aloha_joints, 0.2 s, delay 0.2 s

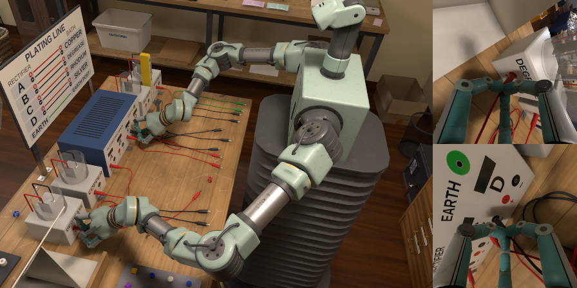R joints 76 17 -105 89 47 -82 -58, 653 -57 885, 76 -3 -65, -65 4 -76, 2, tips 0 -6 130, 8 5 133, -10 6 132. L joints 54 56 -71 88 45 -45 -116, 656 397 886, 77 1 -64, 64 0 77, 2, tips 0 6 129, 9 -5 132, -9 -5 132. Torso joints 406. Base. Camera 195 903 1829, 11 -71 -69, -98 -20 6
[0.941, 0.984, -1.233, 1.535, 0.777, -0.791, -2.025, 0.01, 0.000, 0.006, 0.129, 0.009, -0.005, 0.132, -0.009, -0.005, 0.132, 1.325, 0.301, -1.832, 1.560, 0.822, -1.432, -1.017, 0.01, 0.000, -0.006, 0.130, 0.008, 0.005, 0.133, -0.010, 0.006, 0.132, 0.406, 0.000, 0.000, 0.000]

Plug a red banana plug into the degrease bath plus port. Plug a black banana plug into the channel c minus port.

[0.961, 0.957, -1.242, 1.482, 0.794, -0.773, -2.059, 0.00, 0.000, 0.005, 0.128, -0.001, 0.000, 0.126, 0.001, 0.000, 0.126, 1.328, 0.283, -1.831, 1.494, 0.818, -1.393, -1.051, 0.00, 0.000, -0.004, 0.128, -0.002, -0.001, 0.125, 0.000, 0.000, 0.125, 0.406, 0.000, 0.000, 0.000]
